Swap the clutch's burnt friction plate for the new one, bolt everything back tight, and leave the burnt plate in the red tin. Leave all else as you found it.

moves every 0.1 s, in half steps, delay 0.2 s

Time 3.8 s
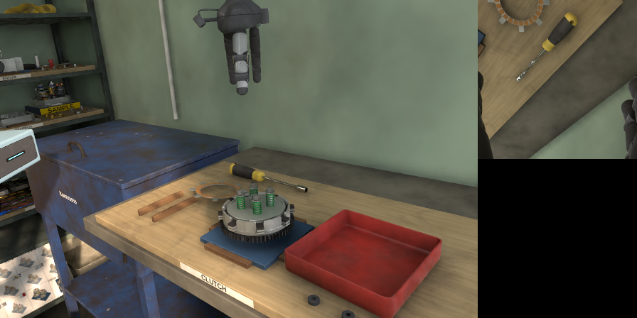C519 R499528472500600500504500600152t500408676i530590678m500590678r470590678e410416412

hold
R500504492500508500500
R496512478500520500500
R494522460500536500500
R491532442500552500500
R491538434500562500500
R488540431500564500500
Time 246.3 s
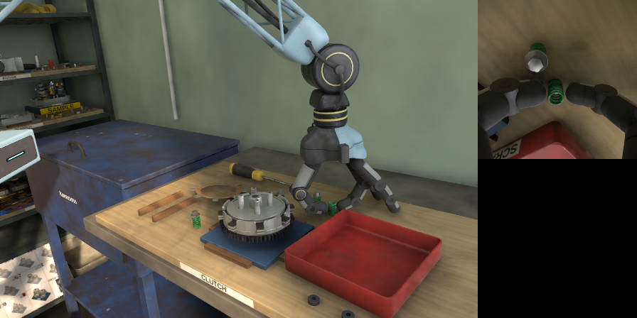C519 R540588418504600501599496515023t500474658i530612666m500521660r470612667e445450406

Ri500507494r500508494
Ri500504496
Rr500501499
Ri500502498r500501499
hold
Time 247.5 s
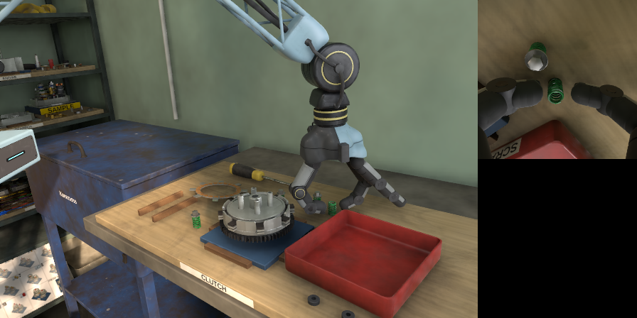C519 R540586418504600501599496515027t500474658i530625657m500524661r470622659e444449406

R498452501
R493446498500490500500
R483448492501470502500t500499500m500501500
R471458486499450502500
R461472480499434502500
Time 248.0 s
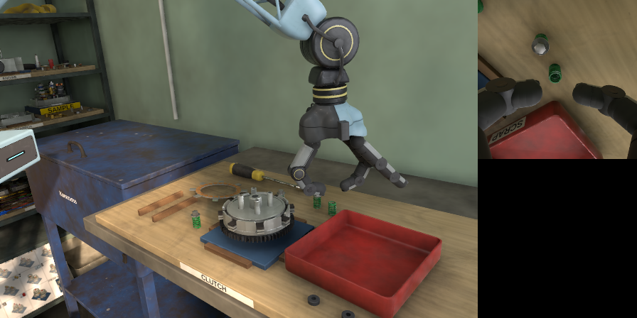C519 R539575417504600501598496520029t500473658i530625657m500525660r470622659e439442405

R455482482501424502500
R455484480501422502500e471476444
R454484478499422502500e472476446
R455484480499424502500e471478452
R455486480499424502500
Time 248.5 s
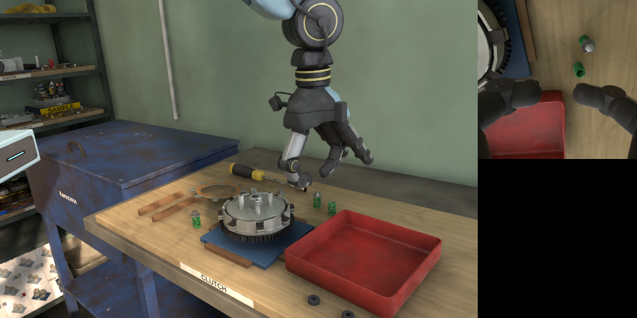C519 R528568413502600502567497574030t500473658i530625657m500526660r470622659e431435392

R455484480501424502500
R453486481501422502500
R455486480498422501500
R455490480498422501500
R455492482498424501500
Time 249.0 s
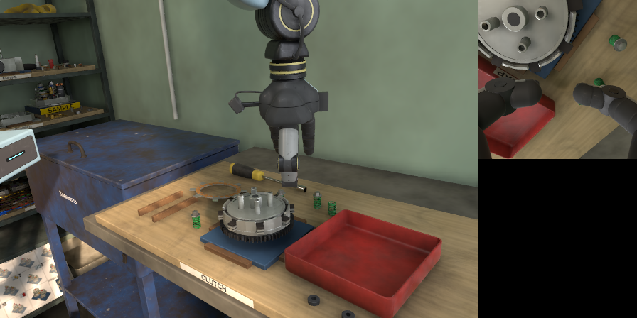C519 R516564407500600502503498600030t500473658i530625657m500526660r470622659e423429381

R455494480500424500500
R455496482500426500500
R459498483498434501500
R469498488499450502500
R481498493501468502500
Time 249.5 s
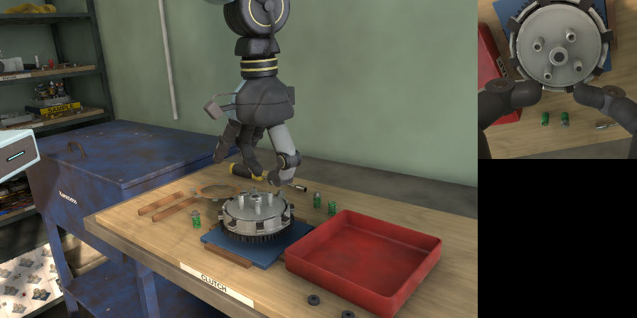C519 R505563402501600500439500579030t500473658i530625657m500526660r470622659e415425372

hold
hold
R501500502500500500500
hold
hold
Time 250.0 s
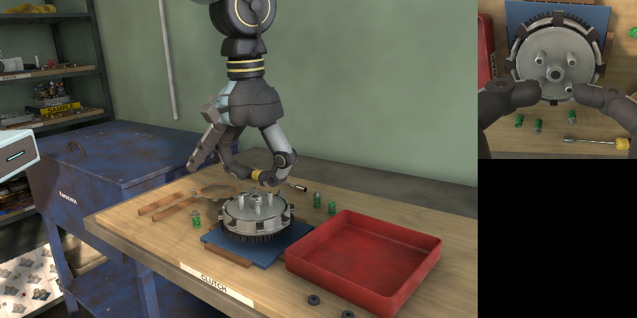C519 R501563401500600500424500565030t500473658i530625657m500526660r470622659e413425370

R499510498
R499522496
R499534498
R500538500
R500534500
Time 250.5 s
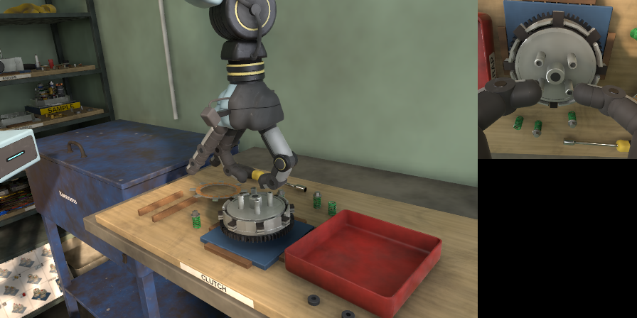C519 R501565401500600500424500565030t500473658i530625657m500526660r470622659e415427369

R500526500
R500520500
R500516500
hold
hold
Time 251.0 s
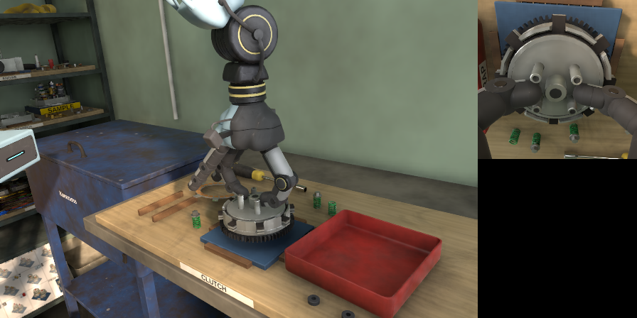C519 R501573401500600500424500565030t500473658i530625657m500526660r470622659e419430369

Rt500502500m500499500r500502498
R500500500t500505500m500495500
Rt500509500m500492500
Rt500506500
Rt500500499i500499501m500499499r500502498
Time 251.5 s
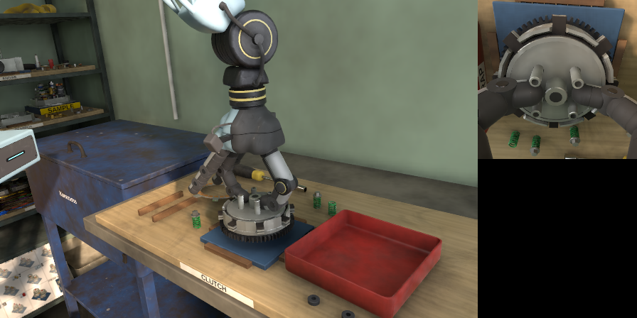C519 R501574401500600500424500565022t500476658i530625657m500522660r470621660e419430369

Rt500502498i500496504m500496497r500499501
Rt500505496i500492507m500491494r500496504
Ri500491507r500493506
Rt500508497i500492507m500489496r500492506
R500496500i500492506r500492506
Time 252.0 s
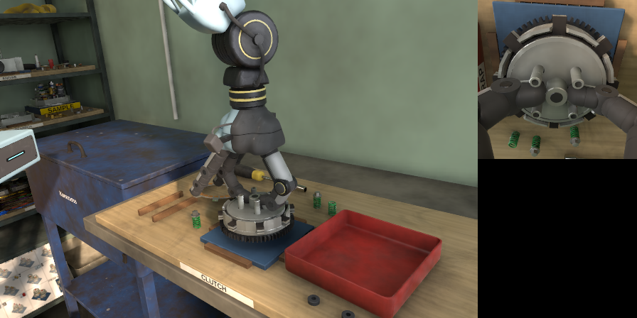C519 R501574401500600500424500565017t500478657i530618663m500518658r470617664e419430369

R500494500i500492505r500493505
R500488500t500508497i500492505r500495504
R500484500i500494504m500489495r500498501
R500480500i500493504
R500480500
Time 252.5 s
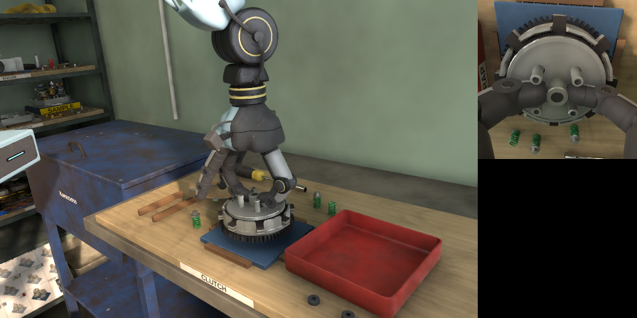C519 R501572401500600500424500565016t500479657i530606671m500519659r470607671e418429369

R500486500
Ri500497501
Ri500497501m500488494
Ri500496501r500505497
R498498501i500496502
R498490501
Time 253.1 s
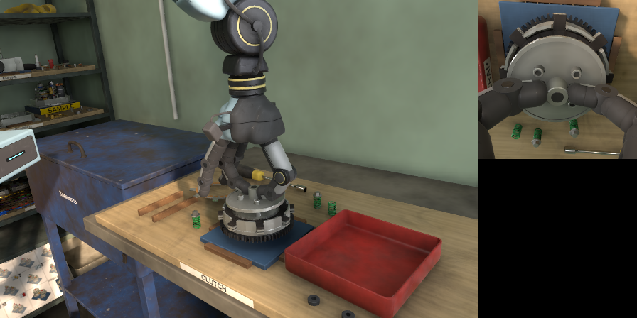C519 R502569401500600500424500565016t500479657i530598675m500519659r470603673e416428369

R500482500
R501470502
R497464503
R481464512
R461472524
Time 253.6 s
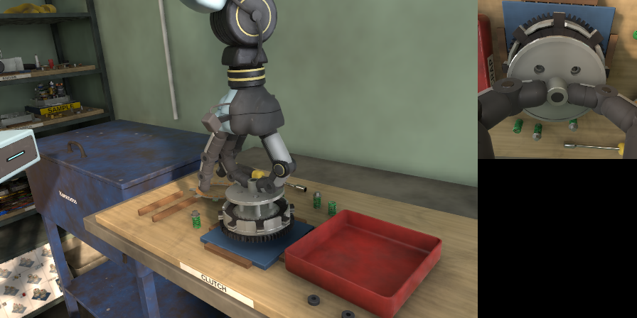C519 R501564401500600500424500565016t500479657i530595676m500519659r470608671e414425370

R439490541
R422508552
R413522557
R413526557
R414532556501500502500
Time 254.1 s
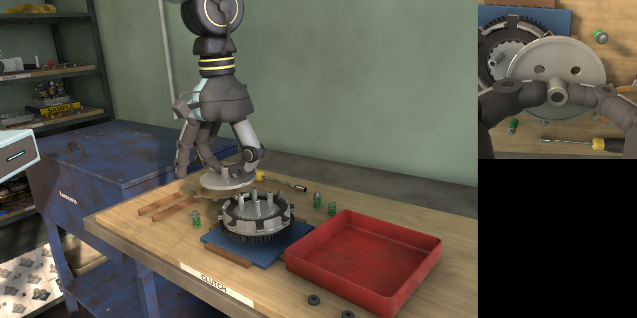C519 R485563411501600500424501565016t500479657i530595676m500519659r470608671e405417376

R416536556
R416538554
R416538554
R420540553
R425540549
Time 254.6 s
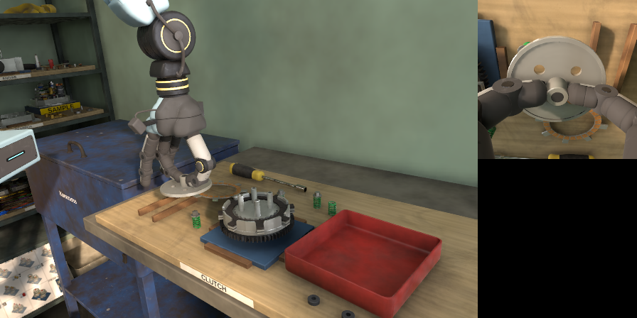C519 R463573426500600500424500565016t500479657i530595676m500519659r470608671e402413386

R446542537
R467540522
R488530508
R496518501
R500510500
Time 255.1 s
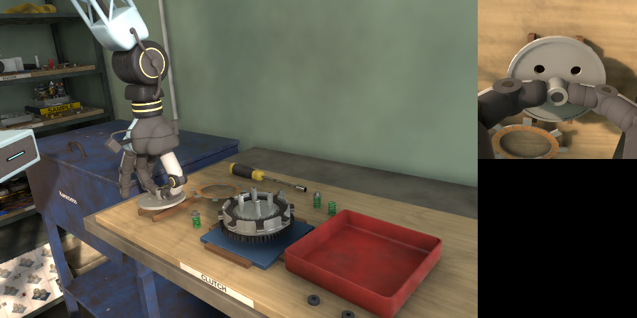C519 R451583434500600500424500565016t500479657i530595676m500519659r470608670e407414393

R500506500
R500502500
hold
hold
hold
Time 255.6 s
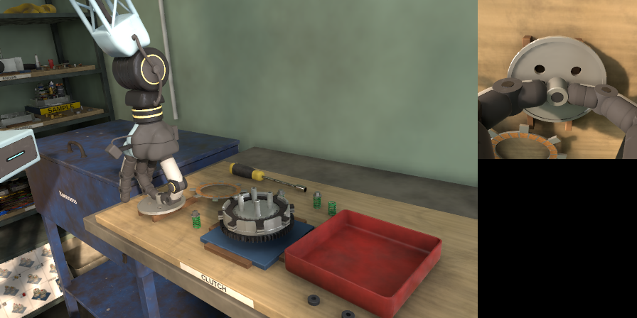C519 R451584434500600500424500565016t500479657i530595676m500519659r470608670e408415394

Rt500504498m500494497
Rt500501500m500499500
Rt500499500m500501500
Rt500499500
Rt500499500
Rt500499500m500501500
Rt500494500i500502499m500505500r500501499
Rt500492500i500515492m500507500r500508494
Rt500494500i500520488r500511492
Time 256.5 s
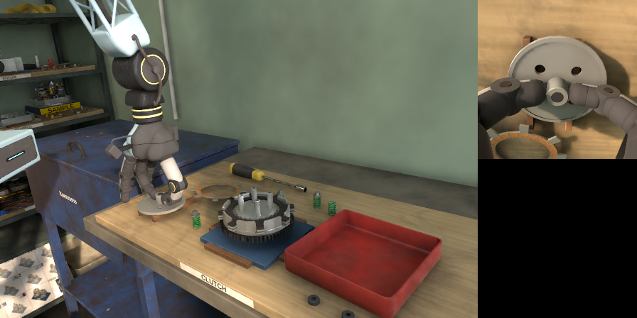C519 R451584434500600500424500565022t500476658i530595676m500522659r470608671e408415394

Rt500498500i500520487m500502500r500511492
Ri500515489r500506495
Ri500511492r500505496
Rr500507494
Ri500504497r500507494
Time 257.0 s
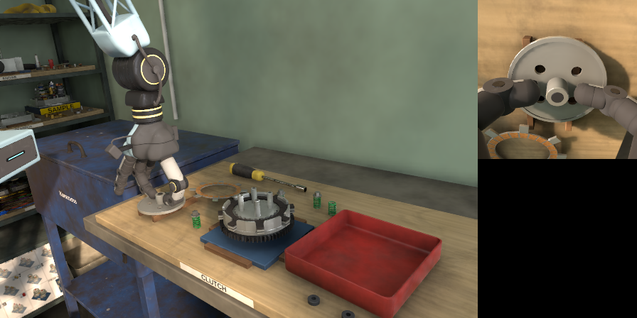C519 R451584434500600500424500565032t500471657i530621660m500527659r470617664e408415394

Rr500504496
Rr500503497
Rr500504496
R500496500i500501499
R500486500
R500474500t500496500m500504500
R500462500t500493500i500502498m500507500
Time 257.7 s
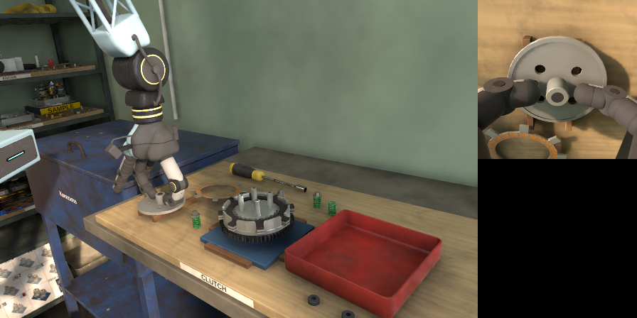C519 R451584434500600500424500565032t500471658i530623658m500526659r470621660e407415393

R505458496500504500500t500490505m500510505
R514462492500512500500t500488510m500511510
R523470485500520500500t500488514m500511514
R530476481500524500500t500489514m500507512
R534480475500530500500t500490509m500511509
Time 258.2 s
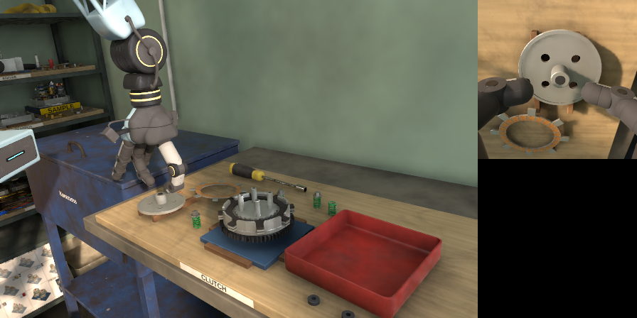C519 R453575433500600500428500569055t500460664i530623659m500539667r470622660e399411391

R543486471500538500500t500490504m500511504
R547492469500544500500t500490501m500512502
R551494466500544500500t500489500m500512501
R551492466500544500500t500487500m500512500
R551492466500544500500t500487500m500512500
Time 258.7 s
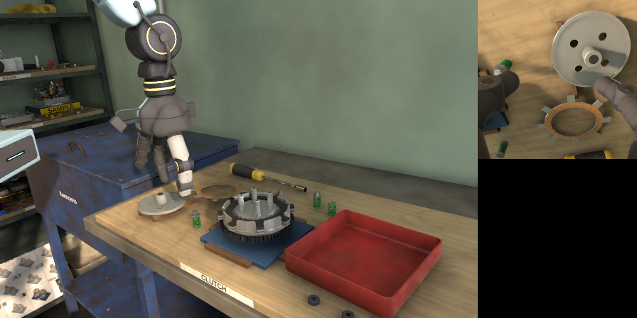C519 R463571426500600500454500589089t500443676i530623659m500555678r470622660e400411390

R551492466498544501500t500488500m500511500
R551492466498544501500t500487500m500511500
R549492467499544498500t500488500m500511500
R549494467499544498500t500488500m500512500
R549492467500544500500t500490499
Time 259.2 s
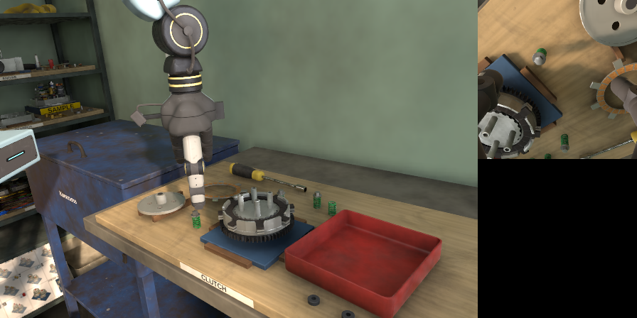C519 R476568417499600500493500600124t500425677i530623659m500573679r470622660e404414389

R551492468500544500500t500493499
R551494466499542498500t500497500
R549494467498542499500t500499500
R549494469500542500500
R547494469500542500500
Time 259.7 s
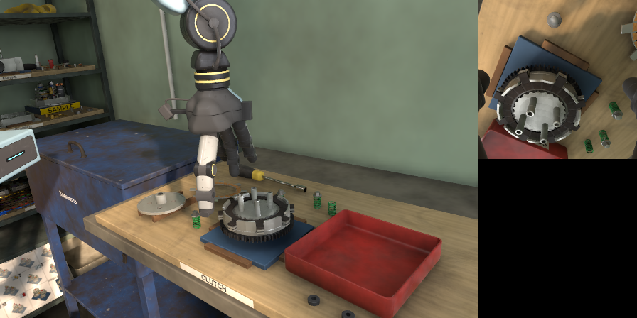C519 R489567409500600500532500595146t500414676i530623659m500583679r470622660e410417389

R543496469500540500500
R540498474499536498500
R531500478499526498500t500498500m500502500
R516500489
hold
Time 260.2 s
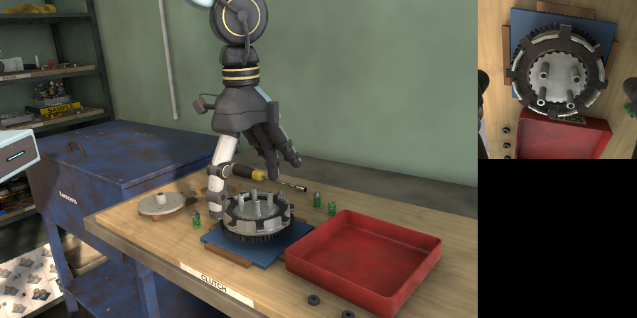C519 R501566401500600501563500578146t500414676i530623659m500584679r470622660e415421389

hold
R500500500500500500500
hold
hold
R499518502t500501500
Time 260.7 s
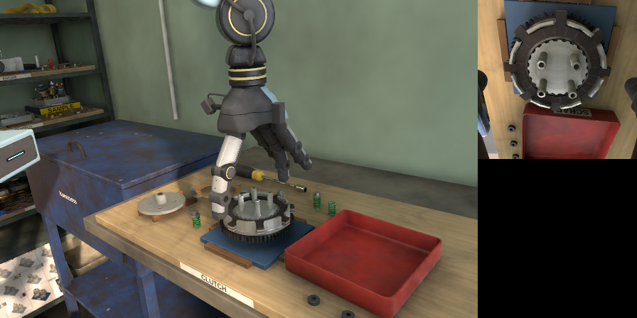C519 R502566400500600500565500576150t500412676i530623659m500586678r470622660e415421389

R499534504501500498500
R499538504
R499528502
R498520501e510510493
R500516500
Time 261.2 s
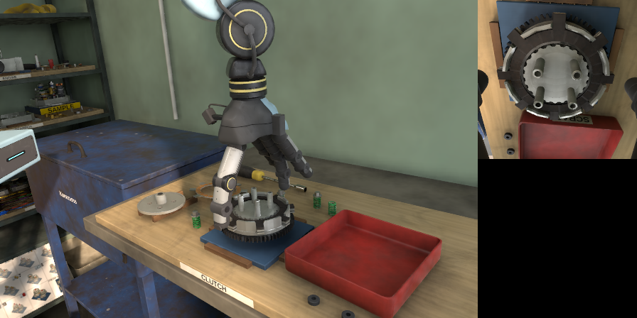C519 R502572401501600501565499576149t500413676i530623659m500586678r470622660e418423389

hold
R500502500
Rt500501500i500502498m500499500r500503497
Rt500505500m500496500
Rt500508500m500492500
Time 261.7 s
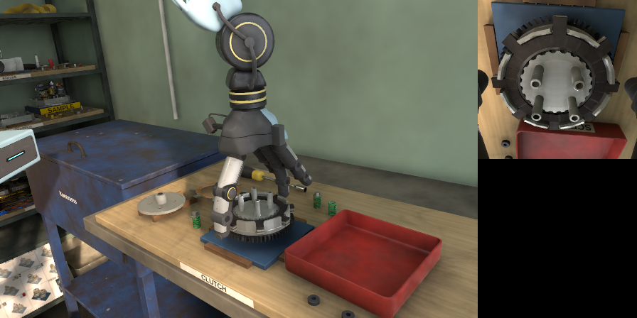C519 R502574401501600501565499576148t500414676i530622659m500585679r470621660e419424388

Rt500510500m500490500
Rt500509500m500490500
Rt500499500m500500501
Rt500503503i500500499m500491503r500501499
Rt500510504i500496503m500480504r500497502
Rt500515504i500493505m500475503r500494505
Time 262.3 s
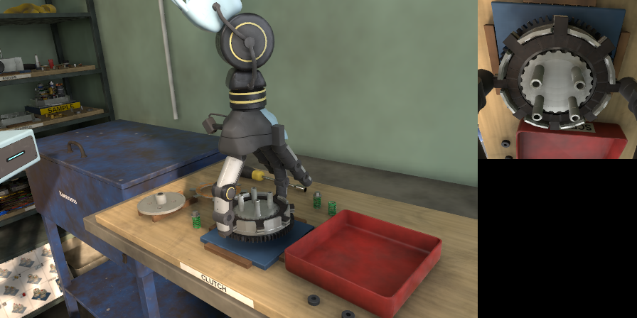C519 R502574401501600501565499576134t500420676i530621660m500577679r470620661e419424388

R500498500i500494505r500493505
R500496500t500516502i500496503m500475502r500495503
R500492500i500498501r500496503
R500488500t500517502i500498501r500493504
R500486500i500498501r500493504
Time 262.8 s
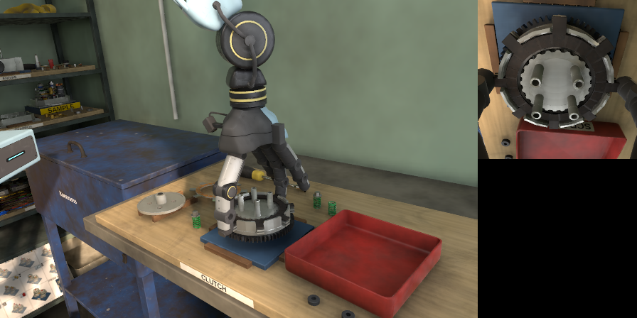C519 R502574401501600501565499576130t500421677i530610669m500574680r470610668e419424388

R500486500t500516502i500495503m500475501r500496502
R499490498i500494503r500495503
Ri500495503r500495503
Ri500495502
Ri500495502
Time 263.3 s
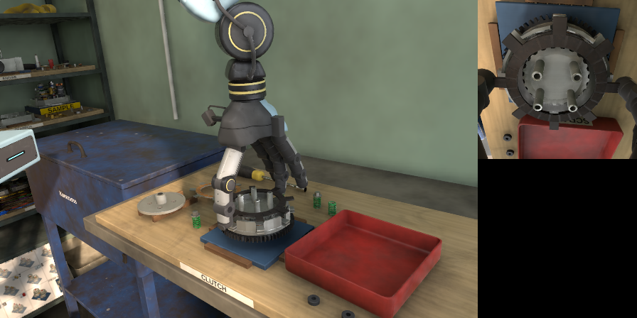C519 R502571401501600501565499576129t500421677i530603673m500574679r470602674e417423388

hold
R500494500i500495502
R500488500
R500482500
R500476500
R500470500
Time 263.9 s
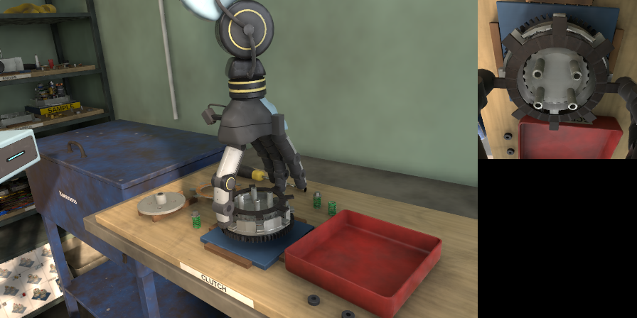C519 R502569401501600501565499576129t500421676i530596676m500574679r470600675e416422388

R504464499500502500500
R516462491500510500500
R532468480500520500500
R556484465501534502500
R576500453499544502500
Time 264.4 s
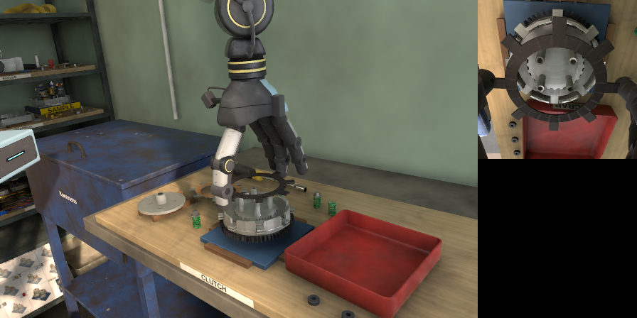C519 R504561400501600501569498573130t500421676i530595676m500574679r470599675e414420389

R587510447498548501500
R585514448498550501500
R581520449500550500500
R581532449499548498500
R578540452499544498500
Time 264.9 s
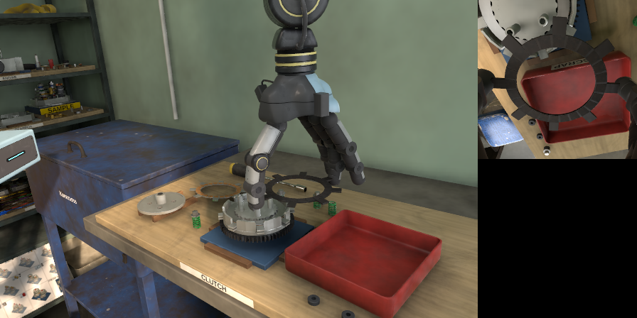C519 R524561387499600500592501539130t500421676i530595676m500574679r470599675e428432388

R571542456498540499500
R556538465498532499500
R537530477499522498500
R518514491499512498500
hold
